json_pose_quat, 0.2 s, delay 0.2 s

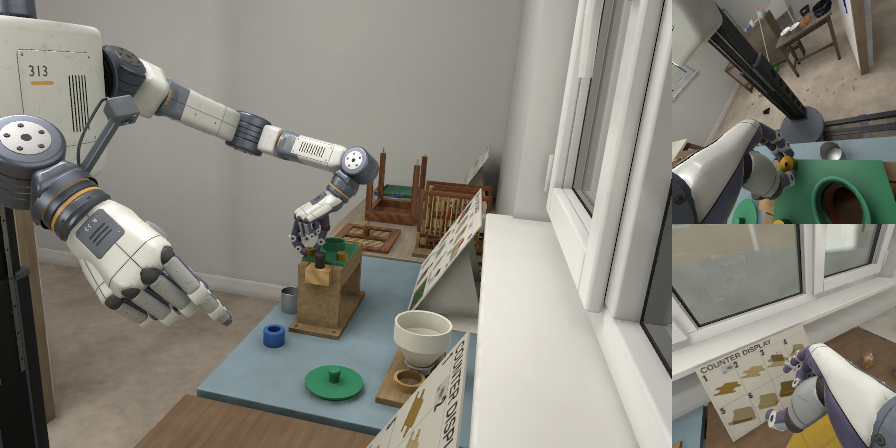R 567 -311 355, 50 50 -71, 71 -71 0, 40, tips 15 9 124, 15 85 125, 6 44 74, -10 40 66, -22 39 59. L 457 365 183, 0 0 -100, 87 50 0, 17, tips 16 -30 124, 25 -61 126, 7 -62 125, -10 -42 56, -22 -42 51. Base. Camera 818 -763 585, -25 93 -28, 96 27 5
{"right": {"position": [0.567, -0.311, 0.355], "rotation": [0.146, -0.854, -0.355, -0.352], "gripper": 0.040, "thumb": [0.015, 0.009, 0.124], "index": [0.015, 0.085, 0.125], "middle": [0.006, 0.044, 0.074], "ring": [-0.010, 0.040, 0.066], "little": [-0.022, 0.039, 0.059]}, "left": {"position": [0.457, 0.365, 0.183], "rotation": [0.001, -0.502, -0.865, 0.001], "gripper": 0.017, "thumb": [0.016, -0.030, 0.124], "index": [0.025, -0.061, 0.126], "middle": [0.007, -0.062, 0.125], "ring": [-0.010, -0.042, 0.056], "little": [-0.022, -0.042, 0.051]}, "base": [0.000, 0.000, 0.000]}

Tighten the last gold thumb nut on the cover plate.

{"right": {"position": [0.568, -0.312, 0.355], "middle": [0.006, 0.043, 0.074], "little": [-0.021, 0.039, 0.059]}, "left": {"position": [0.457, 0.365, 0.184], "rotation": [0.001, -0.307, -0.952, -0.001], "gripper": 0.031, "thumb": [0.015, -0.022, 0.123], "index": [0.025, -0.071, 0.125], "middle": [0.007, -0.070, 0.125], "ring": [-0.010, -0.041, 0.058], "little": [-0.022, -0.041, 0.052]}}
